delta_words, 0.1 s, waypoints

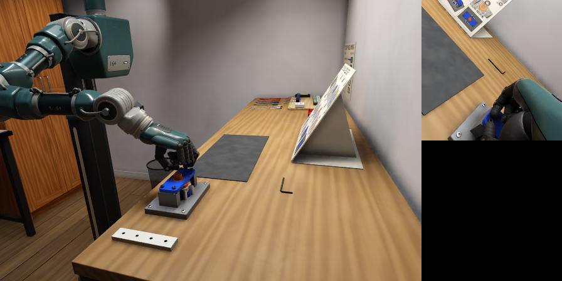R -85 266 616, 17 98 0, 98 -17 -2, 2, tips 20 34 106, 18 58 108, 7 45 69, -10 41 62, -22 41 56. Base. Camera 318, -2 30 96, 100 6 0

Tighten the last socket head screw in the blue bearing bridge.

R up 1 near 1 cw 1 close 1t490500500i508499500m500500499r500500500l500500500 B500500500
